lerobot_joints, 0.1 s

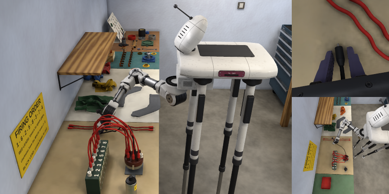R joints 49 93 -105 120 59 -82 -71, 729 19 15, 38 -23 -90, -53 -85 -1, 26. Torso joints 668. Base. Camera 344 1630 1202, 4 -87 -49, -100 -5 0
{"j1.pos": 49.1, "j2.pos": 93.2, "j3.pos": -105.0, "j4.pos": 120.4, "j5.pos": 59.4, "j6.pos": -82.3, "j7.pos": -71.2, "grip.pos": 24, "t1.pos": 667.7, "forward.pos": 0.0, "left.pos": 0.0, "turn_left.pos": 0.0}

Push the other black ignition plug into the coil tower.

{"j1.pos": 48.9, "j2.pos": 93.2, "j3.pos": -105.0, "j4.pos": 120.1, "j5.pos": 59.9, "j6.pos": -82.4, "j7.pos": -71.5, "grip.pos": 0, "t1.pos": 667.5, "forward.pos": -0.1, "left.pos": 0.0, "turn_left.pos": 0.0}
